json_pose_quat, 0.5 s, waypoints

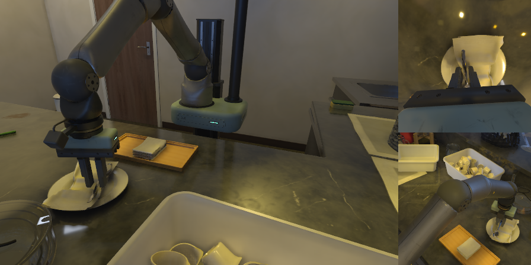R 674 -3 37, 0 0 -100, 36 -93 0, 18. Camera 987 349 346, -86 -30 -41, -34 94 2
{"arm": {"position": [0.674, -0.003, 0.037], "rotation": [0.001, 0.983, 0.184, 0.001], "gripper": 0.018}}

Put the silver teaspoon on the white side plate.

{"arm": {"position": [0.655, -0.003, 0.114], "rotation": [0.001, 0.983, 0.184, 0.002], "gripper": 0.066}}
